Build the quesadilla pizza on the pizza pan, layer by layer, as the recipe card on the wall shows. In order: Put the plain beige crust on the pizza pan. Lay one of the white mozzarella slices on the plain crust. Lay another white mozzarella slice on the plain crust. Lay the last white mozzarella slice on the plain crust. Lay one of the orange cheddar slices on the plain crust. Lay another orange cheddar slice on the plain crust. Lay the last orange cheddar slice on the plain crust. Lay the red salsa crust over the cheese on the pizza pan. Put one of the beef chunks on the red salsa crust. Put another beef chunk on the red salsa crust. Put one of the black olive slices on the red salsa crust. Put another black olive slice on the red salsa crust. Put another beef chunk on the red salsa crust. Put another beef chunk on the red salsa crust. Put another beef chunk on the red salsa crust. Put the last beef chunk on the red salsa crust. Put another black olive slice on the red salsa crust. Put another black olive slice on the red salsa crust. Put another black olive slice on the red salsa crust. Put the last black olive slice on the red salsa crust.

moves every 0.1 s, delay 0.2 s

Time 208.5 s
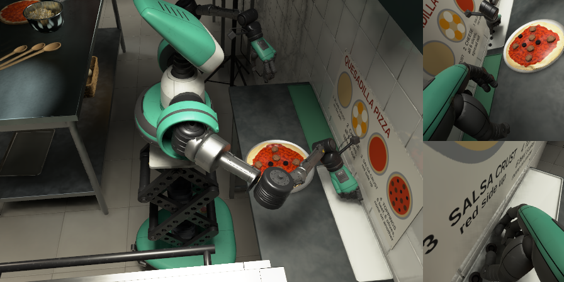C547 R629788453548587513526500403017t517524606i517570608m506543574r490541566l479539560e544724412 L549734558500600500434500576062t515492624i524415625m506414625r491460566l479461559e474706633

R500500500500501500500
Rt500503500i500497500
Rt501508500i501491500
Rt500507500i500498499
Rt501507498i501493497m500500499r500500499l500501498
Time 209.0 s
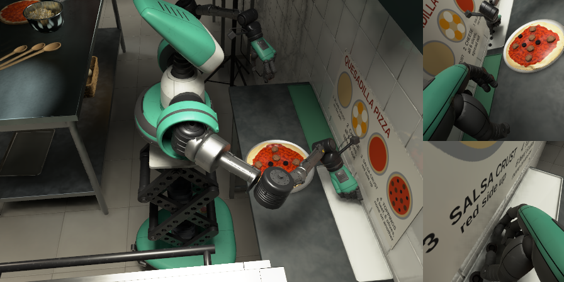C547 R629788453548587512525500403016t517525606i517569608m506543574r490541566l479539560e544724412 L549734558500600500434500576062t515492624i524415625m506414625r491460566l479461559e474706633

Rt500499500i500496500m500501501r500499500l501500500
Rt500499501
Rt500500501i500497501r500500501l500500501
Rt500503500i500498500
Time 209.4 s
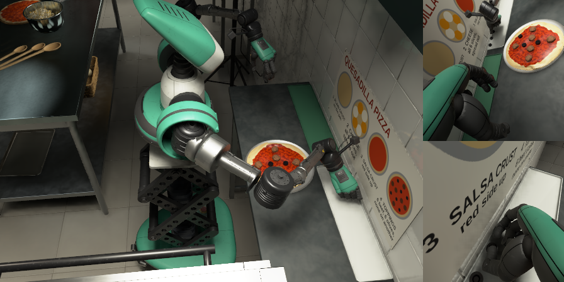C547 R629788453548587512525500403005t518532605i518562607m506543573r490540565l479539559e544724412 L549734558500600500434500576062t515492624i524415625m506414625r491460566l479461559e474706633

Rt501502499i501497499
Rt501509496i502490495m500500498r500500498l500500498
R500500500t500501500i500499500m500499500r499500500l501500500
R501502501t500505498i500496498m500500498r500500499l501500499
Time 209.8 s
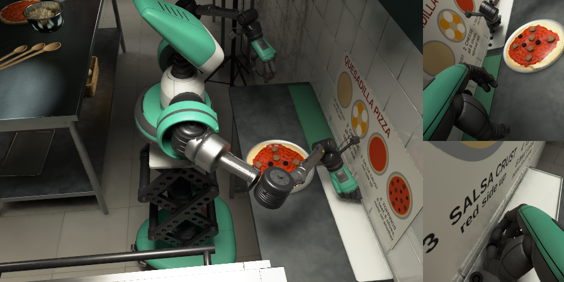C547 R629788453548587512525500403003t518533606i518559608m506544574r490540566l478539560e544724412 L549734558500600500434500576062t515492624i524415625m506414625r491460566l479461559e474706633

R501504501t500497502i499505502m500500501r500500501l500500501
R501505501i499504502
R500505501
R500505500
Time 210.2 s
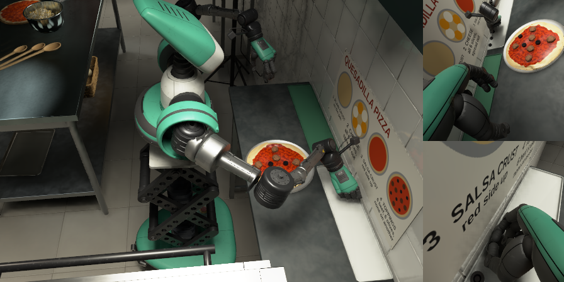C547 R630789453548587512525500403000t518538605i519555606m506544573r490540565l479539559e544724413 L549734558500600500434500576062t515492624i524415625m506414625r491460566l479461559e474706633

R500505500t499500500
R500505500
R500505500
R500499500
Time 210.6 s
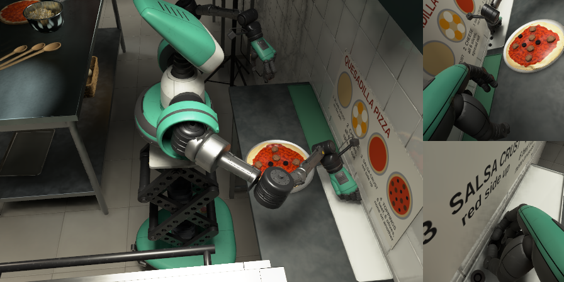C547 R630791453548587512525500403001t518535606i518559608m506544574r490540566l478539560e544726413 L549734558500600500434500576062t515492624i524415625m506414625r491460566l479461559e474706633

Rt499500501
hold
Rt500500501
hold
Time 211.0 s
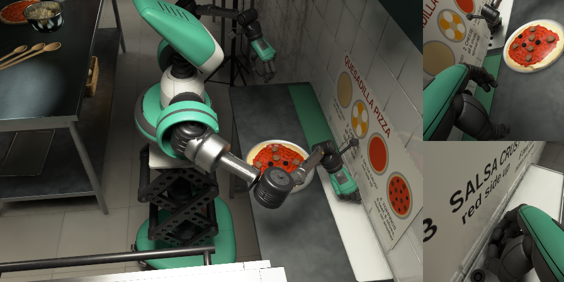C547 R630791453548587512525500403001t517535606i518559608m506544574r490540566l478539560e544726413 L548734558500600500434500576062t515492624i524415625m506414625r491460566l479461559e474706633

hold
Ri500500499
hold
hold
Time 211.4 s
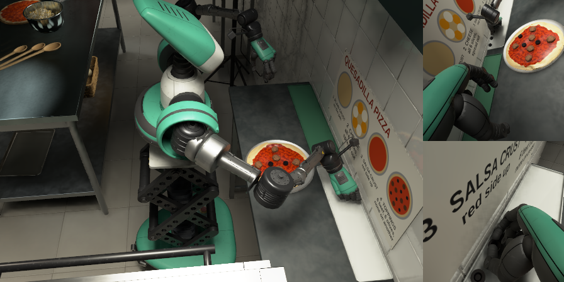C547 R630791453548587512525500403001t518535607i518559608m506544574r490540566l478539560e544726414 L548734558500600500434500576062t515492624i524415625m506414625r491460566l479461559e474706633

R496500504
R492500508
R491500512
R490500513i500500501
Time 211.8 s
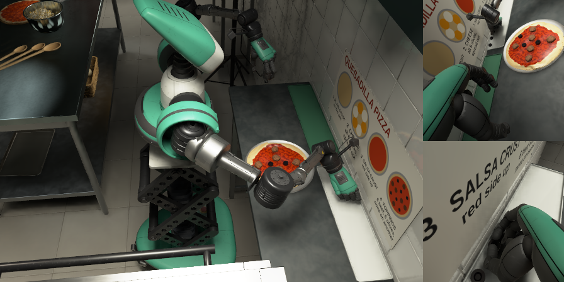C547 R629791454548587512525500403001t518535607i518559607m506544574r490540566l478539560e544726414 L549734558500600500434500576062t515492624i524415625m506414625r491460566l479461559e474706633

R491500512
R492501510i500499501
R495501506i500499500
hold
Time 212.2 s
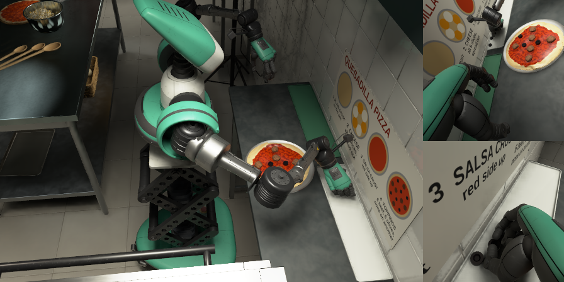C547 R625791459549587512525500403001t518535607i518560608m506544574r490540566l478539560e545727414 L549734558500600500434500576062t515492624i524415625m506414625r491460566l479461559e474706632

hold
hold
R500499500t499493501i499506499
R500497500t499487500i498512499
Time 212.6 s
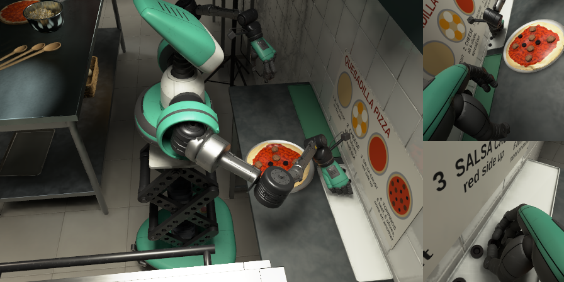C547 R624791460549587512525500403001t518535607i518559608m506544574r490540566l478539560e545727415 L548734558500600500434500576062t515492624i524415625m506414625r491460566l479461559e474706633

R500496500t499486500i498513499
R500496500t500494500i499506500
R500496500t500500499i500500501
hold
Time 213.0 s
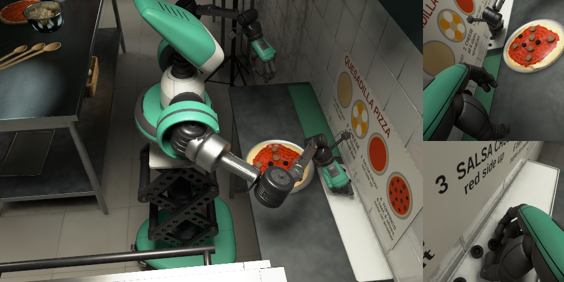C547 R624790460548587512525500403020t517522607i517571607m506544574r490540566l478539560e545727415 L549734558500600500434500576062t515492624i524415625m506414625r491460566l479461559e474706633

R500498499i500498500
hold
hold
hold
